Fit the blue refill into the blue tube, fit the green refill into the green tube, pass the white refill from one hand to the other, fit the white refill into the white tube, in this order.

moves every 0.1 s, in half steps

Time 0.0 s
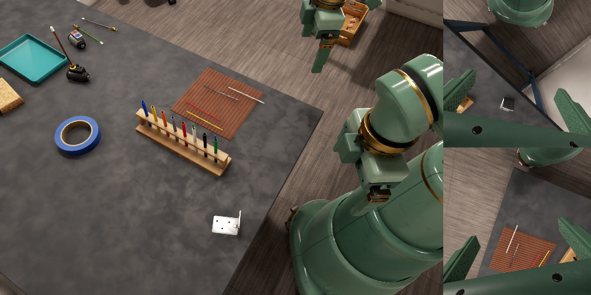C559 R553625389501600500504500400110e600535432 L554621307500600501503501400110e611560262

R500500500500500500460
R491500491500498502460 L492502499500500504500
R475502479499496504460 L480506499499500510500
R453504460499492506460 L462512499499500520500
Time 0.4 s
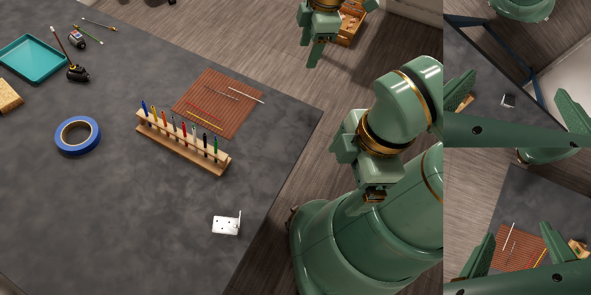C559 R550625386499600499506499400048e599536430 L551622307495600500503500400110e611560262

R432506442497488510460 L443518497500500528500
R419508432498484514485 L431522495500500534500
R412508426498484514500 L427524495499500538500
R410508425498484514500 L427522497499500538500
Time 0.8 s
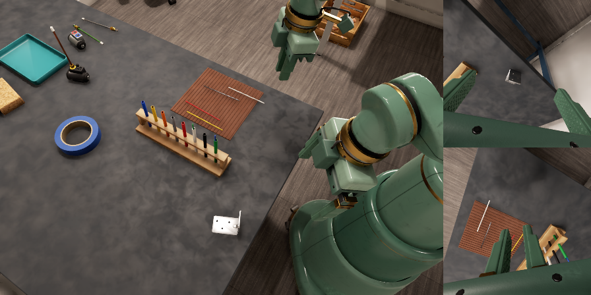C559 R535627374491600497515499401018e590543418 L539626307474597499504500400110e605559258

R412508424496484517500 L429520497499502536500
R412508424496484517500 L441516497500502530500
R410508425498482516500 L457510497501502524500
R412508424498484516500 L476504499502500514500
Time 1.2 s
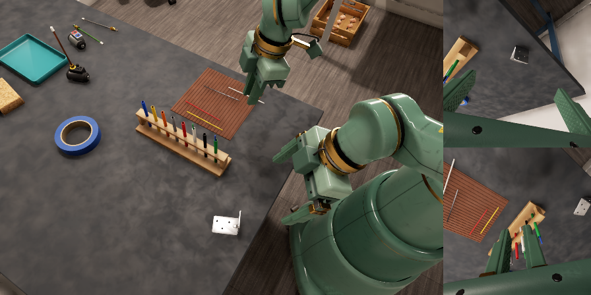C559 R514629356480598493529499404018e579546402 L526630306453588499503500400110e600558258

R418506428498484514500 L490500499501500506500
R432504440498488512500
R448502458497490510500
R471502475
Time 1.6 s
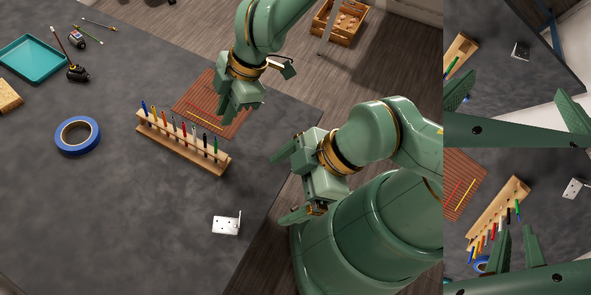C559 R501631345474596490537500407018e570544386 L525630306452588499503501400110e600558258

R489500491
R498500500500500502500
L502500500
R502500500
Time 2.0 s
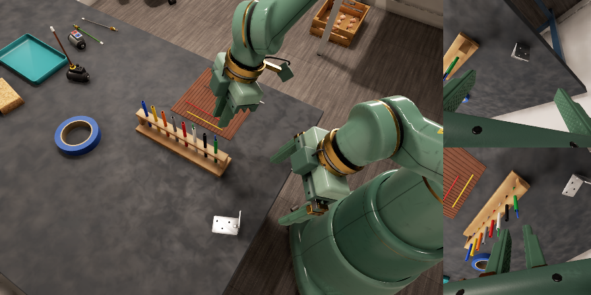C559 R500631344473596489537500407018e569543384 L526630306452588499503501400110e600558258

hold
hold
hold
Re497504508 Le497506494
R500498500e498510514 L500498500e499514492
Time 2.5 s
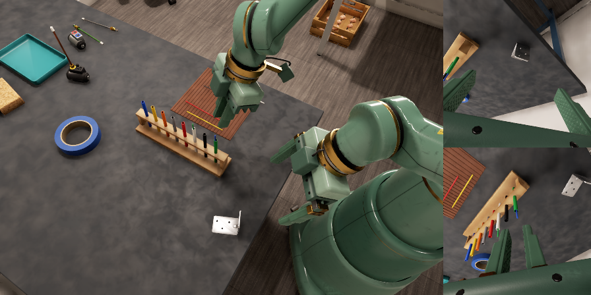C559 R500631344473596489537500407018e569544384 L526630306452588499503501400110e600558257

Re500518516 Le503520494
Re502522516 Le505524495
Re502524518 Le505528495
Re501528520 Le507532495
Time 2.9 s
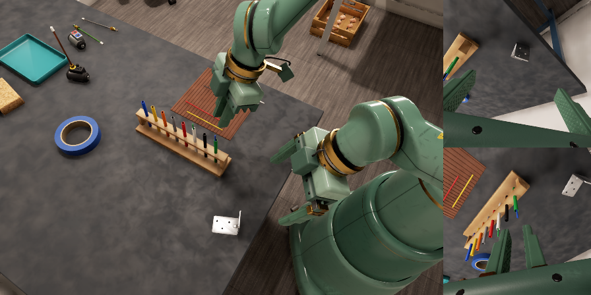C559 R500631344473596489537500407018e569548388 L526630306452588499503501400110e601563256

R500498500e501530522 Le507538495
Re501534522 Le508540497
Re499536522 L500498502e506542499
Re499536520 L500498502e506544499
